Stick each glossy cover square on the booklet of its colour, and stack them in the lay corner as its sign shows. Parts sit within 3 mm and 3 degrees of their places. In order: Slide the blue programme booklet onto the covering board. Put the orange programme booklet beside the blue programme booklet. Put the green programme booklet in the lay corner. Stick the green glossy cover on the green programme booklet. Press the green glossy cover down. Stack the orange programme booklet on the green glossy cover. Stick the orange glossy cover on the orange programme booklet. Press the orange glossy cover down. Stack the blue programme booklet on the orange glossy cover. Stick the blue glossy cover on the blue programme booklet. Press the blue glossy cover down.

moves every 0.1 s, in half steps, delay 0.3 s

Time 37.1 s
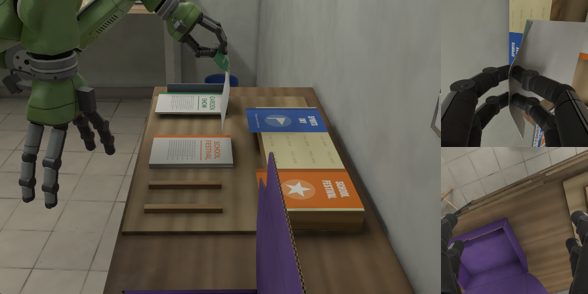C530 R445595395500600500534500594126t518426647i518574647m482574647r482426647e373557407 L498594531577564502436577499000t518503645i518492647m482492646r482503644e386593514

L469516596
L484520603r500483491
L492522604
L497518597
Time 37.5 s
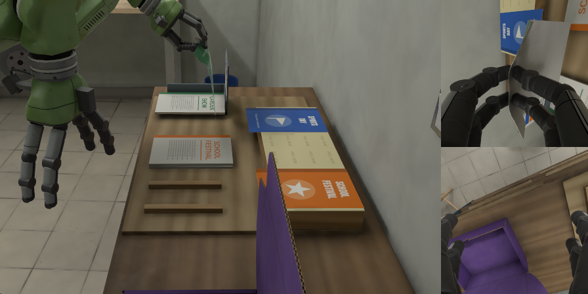C530 R445595395500600500534500594126t518426647i518574647m482574647r482426647e373557407 L486596548577564502436577498000t518503645i518492647m482492646r482503644e378595518

L499516585
L500512569
L500508555
L498504536
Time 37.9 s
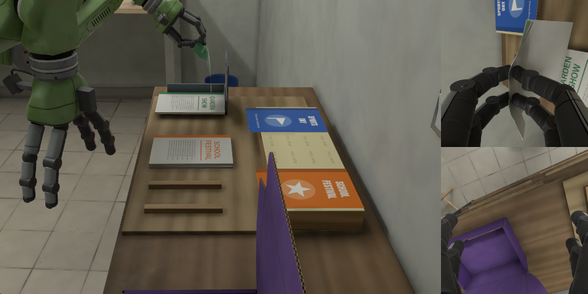C530 R445595395500600500534500594126t518426647i518574647m482574647r482426647e373557407 L486601569577564502436577498000t518503645i518492647m482493646r482503644e381594526

L499502522
L497500510
hold
Le513526510
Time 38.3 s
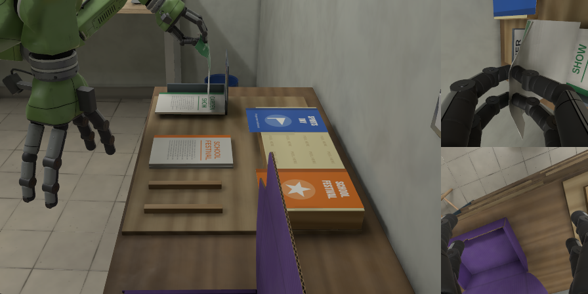C530 R445595395500600500534500594126t518426647i518574647m482574647r482426647e373557407 L486603580577564502436577498000t518503645i518492647m482493646r482503644e384593532

hold
Le513524510
hold
hold
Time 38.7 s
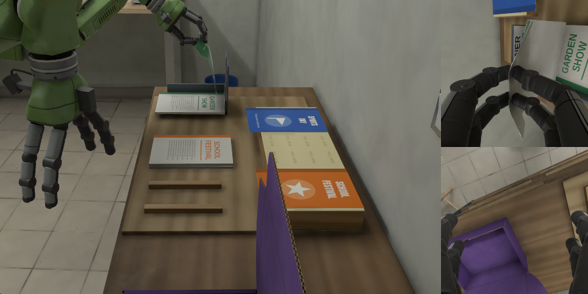C530 R445595395500600500534500594126t518426647i518574647m482574647r482426647e373557407 L486603581577564502436577498000t518503645i518492647m482493646r482503644e384593533

L506500499
L516502500
L530504503
L538506504500502500500
